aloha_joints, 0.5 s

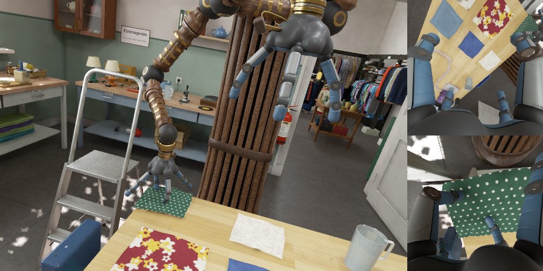R joints -84 -39 38 101 25 -69 -4, 369 -254 868, 1 1 -100, 68 74 1, 82, tips 0 -49 178, 144 0 159, 0 53 179, -146 0 157. L joints -57 87 85 102 -88 -96 45, 681 146 1429, 0 0 -100, 0 -100 0, 195, tips 0 110 179, 110 0 179, 0 -110 179, -110 0 179. Torso joints 715. Camera 1272 140 1524, -91 -25 -34, -32 93 17
[-0.999, 1.518, 1.480, 1.786, -1.539, -1.671, 0.788, 1.00, 0.000, 0.110, 0.179, 0.110, 0.000, 0.179, 0.000, -0.110, 0.179, -0.110, 0.000, 0.179, -1.461, -0.687, 0.671, 1.768, 0.428, -1.213, -0.069, 0.42, 0.000, -0.049, 0.178, 0.144, 0.000, 0.159, 0.000, 0.053, 0.179, -0.146, 0.000, 0.157, 0.715]

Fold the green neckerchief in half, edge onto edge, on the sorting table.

[-0.998, 1.519, 1.479, 1.785, -1.539, -1.671, 0.788, 1.00, 0.000, 0.110, 0.179, 0.110, 0.000, 0.179, 0.000, -0.110, 0.179, -0.110, 0.000, 0.179, -1.443, -0.697, 0.657, 1.766, 0.428, -1.214, -0.058, 0.43, 0.000, -0.054, 0.179, 0.147, 0.000, 0.157, 0.000, 0.051, 0.180, -0.146, 0.000, 0.157, 0.714]
